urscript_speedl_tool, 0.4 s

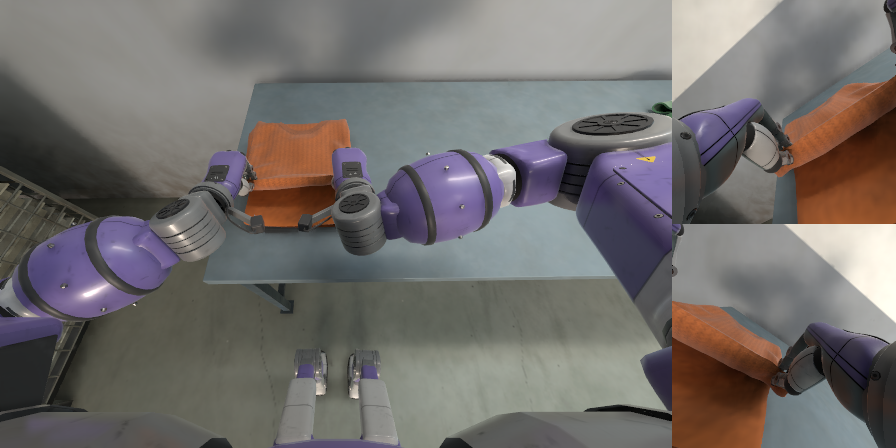R 12 398 332, -2 88 48, -3 -48 88, 0, tips 20 34 124, 21 51 126, 3 48 126, -13 47 122. L -192 397 325, -2 88 48, 3 48 -88, 1, tips 14 -33 124, 21 -50 126, 4 -50 127, -13 -46 121. Base. Head 0 62. Camera 1321, 0 88 47, 100 0 0

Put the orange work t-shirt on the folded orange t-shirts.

speedl(in_tool([-0.001, -0.091, 0.032, -0.26, -0.01, 0.00]), a=5) # right
rq_move(255) # right
set_thumb([0.000, 0.000, 0.000]) # right
set_index([0.000, 0.000, 0.000]) # right
set_middle([0.000, 0.000, 0.000]) # right
set_ring([0.000, 0.000, 0.000]) # right
speedl(in_tool([0.000, 0.090, 0.033, 0.27, -0.01, -0.01]), a=5) # left
rq_move(255) # left
set_thumb([0.000, 0.000, 0.000]) # left
set_index([0.000, 0.000, 0.000]) # left
set_middle([0.000, 0.000, 0.000]) # left
set_ring([0.000, 0.000, 0.000]) # left
set_base([0.000, 0.000, 0.000])
set_head([0.00, 0.00])
